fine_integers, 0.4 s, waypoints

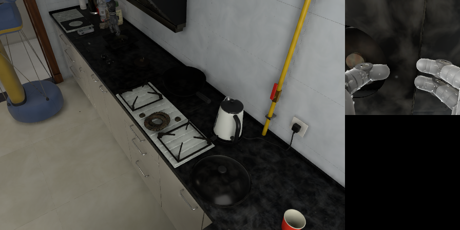R 874 -494 60, 1 6 -100, -10 99 6, 40, tips 0 -32 160, 15 31 160, -15 31 160. Base. Camera 293 -2694 1114, 34 65 -68, 89 -47 -1
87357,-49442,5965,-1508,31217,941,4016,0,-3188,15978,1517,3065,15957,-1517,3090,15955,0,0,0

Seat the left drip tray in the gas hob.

87447,-49418,5504,-1515,31257,542,2538,0,-2710,15685,1517,2951,15960,-1517,2958,15948,4,1,3
